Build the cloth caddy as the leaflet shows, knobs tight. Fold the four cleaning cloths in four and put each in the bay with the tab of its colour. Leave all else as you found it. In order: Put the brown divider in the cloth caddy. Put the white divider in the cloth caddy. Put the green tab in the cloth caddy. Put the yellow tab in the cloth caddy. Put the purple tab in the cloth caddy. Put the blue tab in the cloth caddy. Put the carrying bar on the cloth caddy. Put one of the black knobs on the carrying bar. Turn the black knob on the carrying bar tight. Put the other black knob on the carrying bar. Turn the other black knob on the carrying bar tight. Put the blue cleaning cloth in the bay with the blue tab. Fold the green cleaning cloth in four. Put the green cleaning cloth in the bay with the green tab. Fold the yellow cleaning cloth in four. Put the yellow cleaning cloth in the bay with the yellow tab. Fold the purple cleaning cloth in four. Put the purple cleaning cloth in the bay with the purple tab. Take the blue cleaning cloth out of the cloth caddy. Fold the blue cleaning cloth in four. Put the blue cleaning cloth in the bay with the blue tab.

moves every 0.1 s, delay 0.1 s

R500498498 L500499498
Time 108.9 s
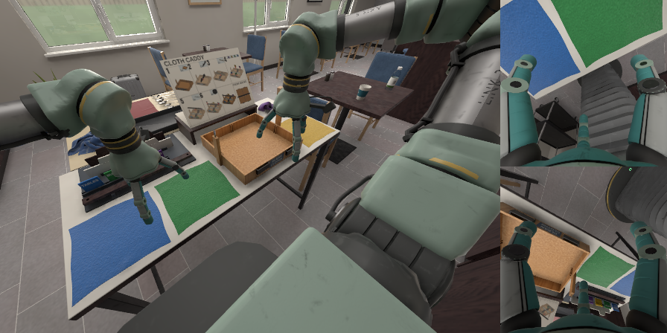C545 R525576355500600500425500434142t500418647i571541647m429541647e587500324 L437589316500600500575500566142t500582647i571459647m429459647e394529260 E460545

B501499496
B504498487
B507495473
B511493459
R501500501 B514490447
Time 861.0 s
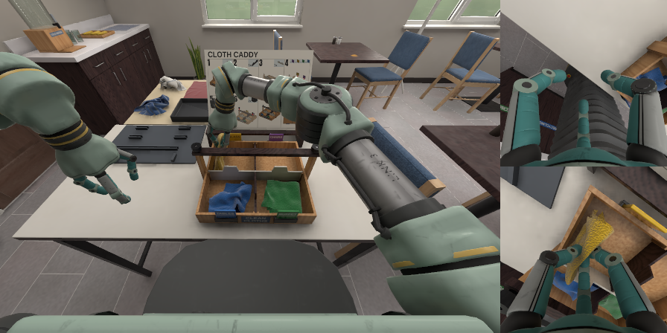C548 R471605374479598500598521500000t500490648i504505647m494505648e534544325 L418586311500600500534500594060t500538647i533481646m467481646e362531270 E500548

R512506498
R512506498
R511506498
R511506497
R511507498
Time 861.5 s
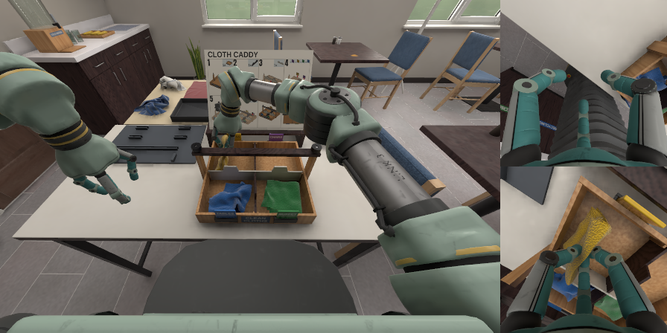C548 R474608374479598500598521500000t500490648i504505647m494505648e539545326 L418586311500600500534500594060t500538647i533481646m467481646e362531270 E500548

R511507498
R511508498
R511507498
R511508498
R510507498
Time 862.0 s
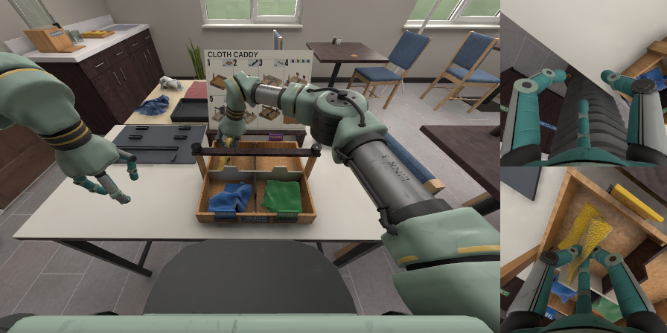C548 R478612374479598500598521500000t500490648i504505647m494505648e543547326 L418586311500600500534500594060t500538647i533481646m467481646e362531270 E500548

R510508498
R510507498
R510508498
R509508498
R509509498
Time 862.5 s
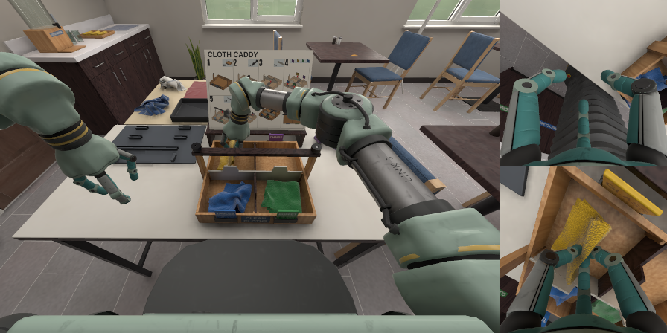C548 R481615374479598500598521500000t500490648i504505647m494505648e546548327 L418586311500600500534500594060t500538647i533481646m467481646e361531270 E500548

R508509498
R508509498
R508510498
R508510498
R508510499
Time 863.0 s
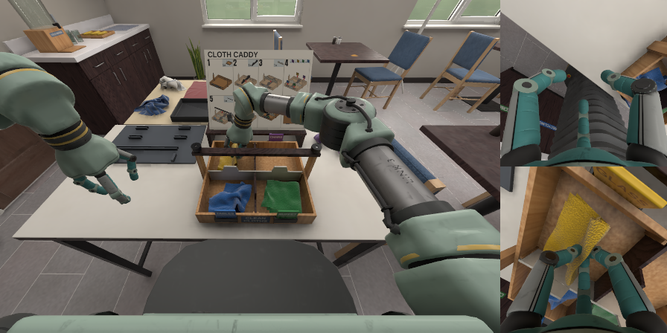C548 R484619374479598500598521500000t500490648i504505647m494505648e548551327 L418586311500600500534500594060t500538647i533481646m467481646e361531270 E500548

R507509499
R507508499
R506508498
R506507498
R505505498
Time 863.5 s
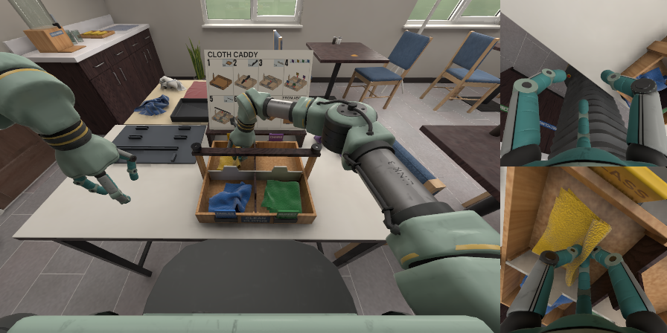C548 R489624372479598500598521500000t500490648i504505647m494505648e554554326 L421587310500600500534500594060t500538647i533481646m467481646e365532268 E500548

hold
hold
R501501499
hold
R500500499
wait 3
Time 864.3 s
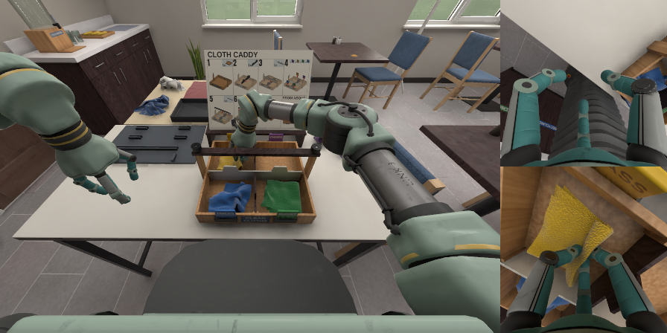C548 R490625372479598500598521500000t500490648i504505647m494505648e554555326 L421587310500600500534500594060t500538647i533481646m467481646e365532268 E500548

R500500499500500499500t500525485m528483477
R501500499t500519489i481486484m521486484
R501500499500500498500t500509495i494494494m508494494
R501500499500500498500t500495498i508502499m494502498
R501500499500500497500t500500499i505500500m497500499
R502500499500500497500t500492499i513504500m489504499
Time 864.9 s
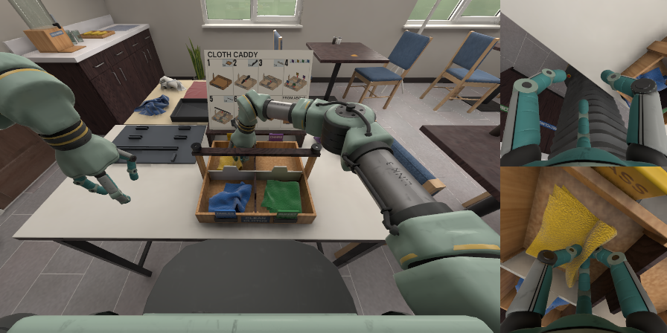C548 R490625373482598500598518500006t500487647i508506646m492506646e552555326 L421587310500600500534500594060t500538647i533481646m467481646e365532268 E500548

R503500499500500497500t500495499i509503500m491503500
R503500499500500496500t500487499i514506499m486507500
R503499500501500496500t500496500i504502500m496503501
R503499500501500495500t500491501i508505501m492505501
R503498499500500495500i504503501m496503501
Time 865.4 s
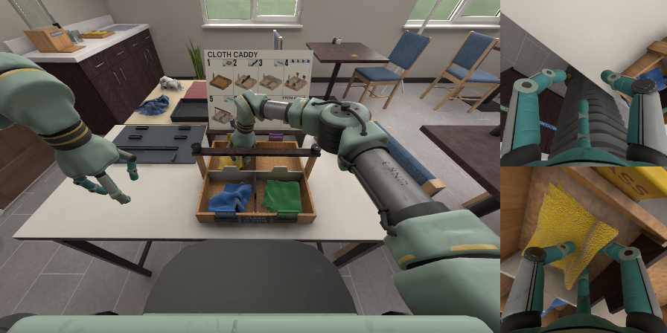C548 R488625374487599500599513500031t500477646i521511646m480512646e547553327 L418586311500600500534500594060t500538647i533481646m467481646e361531270 E500548

R503499499500500494500t500491500i507505500m492504500
R504498499500500495500t500497500i503502500m497502500
R504498499500500495500t500494500i506504500m494503500
R503498499500500495500t500496500i504502500m497502500
R503498499t500495500i505503500m495503500
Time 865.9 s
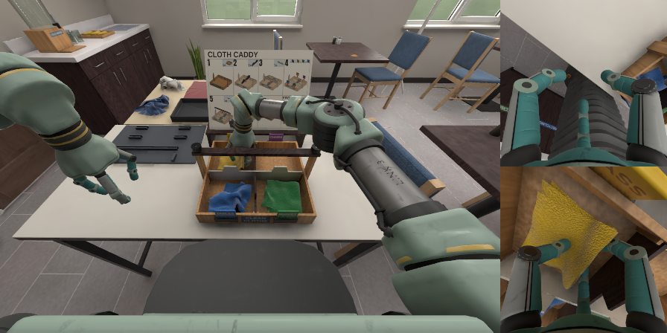C548 R489625374493600500600507500048t500468647i528516647m472516647e544552327 L418586311500600500534500594060t500538647i533481646m467481646e362531270 E500548

R503498499500500496500t500497500
Rt500497500i503502500m497502500
R502498499500500497500m498501500
R502498499t500498500
Rt500499500
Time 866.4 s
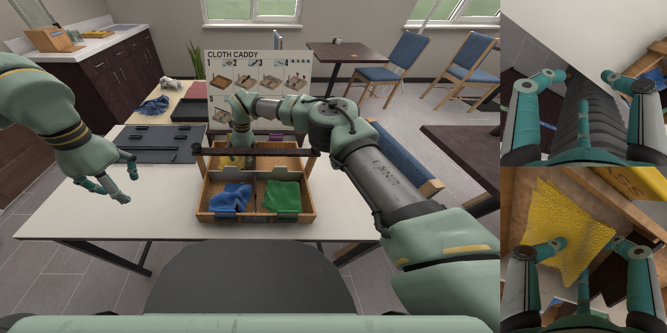C548 R489624375498600500600502500059t500463647i532519647m468519647e541551326 L418586311500600500534500594060t500538647i533481646m467481646e361531270 E500548

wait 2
R502497498
R502495498
R502492498
R502490499500500499500
R502488499
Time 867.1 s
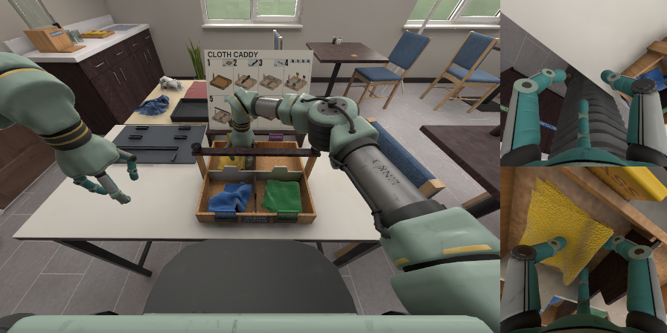C548 R490624375498600500600502500059t500462647i532519647m468519647e541550326 L418586311500600500534500594060t500538647i533481646m467481646e362531270 E500548

R502486499
R502485499
R502484499
R502484499
R502484499500500499500
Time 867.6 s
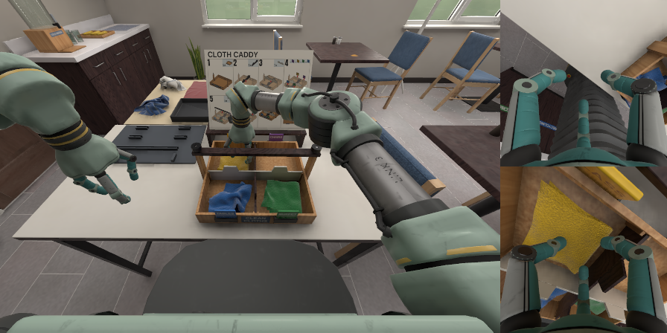C548 R493620374499600500600501500059t500462647i532519647m468519647e544548325 L421587310500600500534500594060t500538647i533481646m467481646e365532268 E500548

R502483499
R502481499
R502480499
R503479499
R503477499
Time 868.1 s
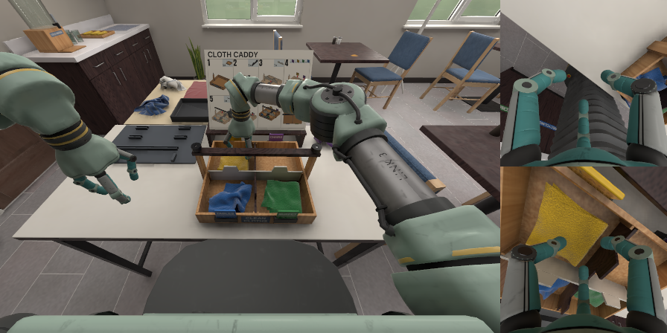C548 R490612375500600499600500500059t500462647i532519647m468519647e540542326 L418586311500600500534500594060t500538647i533481646m467481646e362531270 E500548

R503477499
R503476499
R503476499
R504476499
R506477498
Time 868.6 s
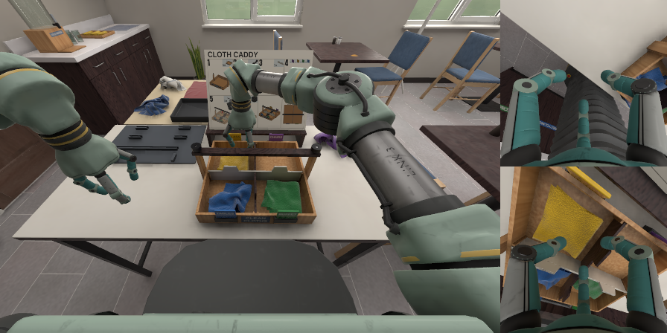C548 R491604376500600500600500500059t500462647i532519647m468519647e541537325 L418586311500600500534500594060t500538647i533481646m467481646e361531270 E500548

R509477499
R513478498
R517478499
R520479499
R522479499
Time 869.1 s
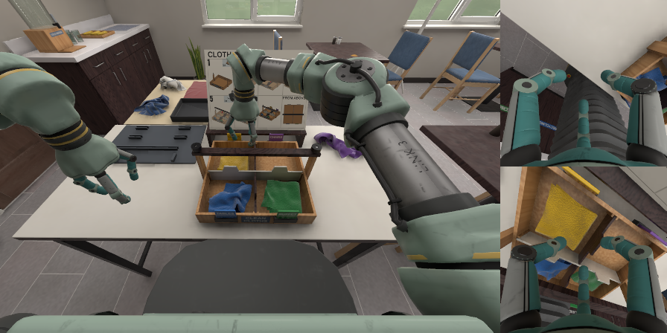C548 R494597376500600500600500500059t500462647i532519647m468519647e543533325 L418586311500600500534500594060t500538647i533481646m467481646e362531270 E500548

R522479498
R522479498
R522479498
R522479499
R522479499
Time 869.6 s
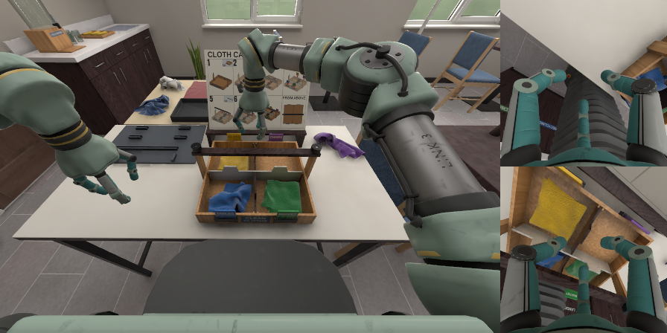C548 R502588376500600500600500500059t500462647i532519647m468519647e551526323 L418586311500600500534500594060t500538647i533481646m467481646e361531270 E500548

R520480499
R518482499
R516485498
R513488498
R509491498
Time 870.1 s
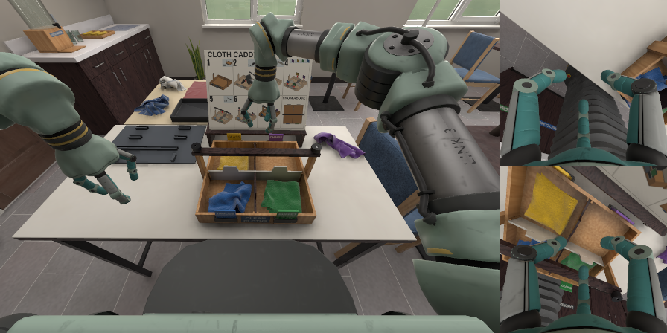C548 R512583375500600500600500500059t500462647i532519647m468519647e559523321 L421587310500600500534500594060t500538647i533481646m467481646e365532268 E500548

hold
hold
hold
hold
B500498500
B500491500
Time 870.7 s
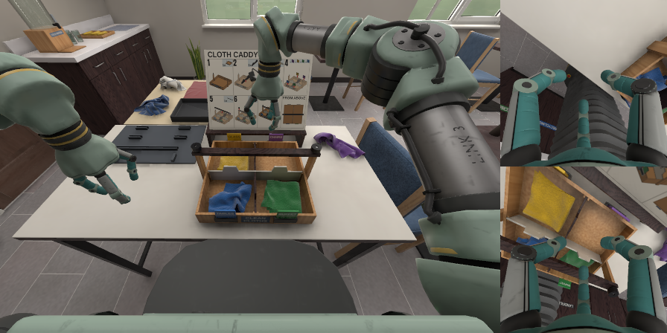C548 R510581376500600499600500500059t500462647i532519647m468519647e556522322 L418586312500600500534500594060t500538647i533481646m467481646e361531270 E500548

B500481500
B500470500
B500460500
B501451499
B501443499
